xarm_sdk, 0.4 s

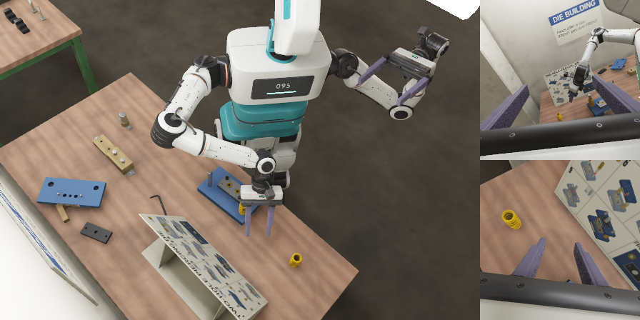R 528 -125 114, 52 -8 -85, -14 -99 0, 57. L 282 251 491, 51 -85 -15, -85 -47 -22, 128. Base. Camera 964 -344 1283, -52 15 -84, 16 98 7
right.set_servo_cartesian([527.8, -125.5, 113.9, 179.7, -31.7, -7.7])
right.set_gripper_position(380)
left.set_servo_cartesian([281.5, 251.1, 491.2, -124.1, -74.5, -115.9])
left.set_gripper_position(850)
base.move(0.0, 0.0, 0.0)

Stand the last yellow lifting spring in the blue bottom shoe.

right.set_servo_cartesian([591.6, -62.3, 103.9, 180.2, -31.8, 9.6])
left.set_servo_cartesian([282.0, 251.2, 490.9, -124.3, -74.6, -115.8])
